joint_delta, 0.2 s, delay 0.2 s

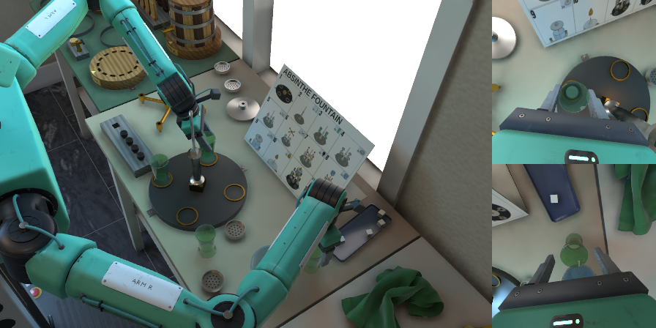R joints 85 52 -89 83 -93 87 -149, 662 -379 94, 0 0 -100, 0 -100 0, 80. L joints 108 30 -119 114 75 -53 63, 575 68 102, 34 -17 -92, -45 -89 0, 53. Torso joints 589. Base. Camera 197 -875 1174, 31 57 -76, 89 -46 1

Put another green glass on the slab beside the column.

R484498496497492482500500 L490498497498486503506496 B500500500
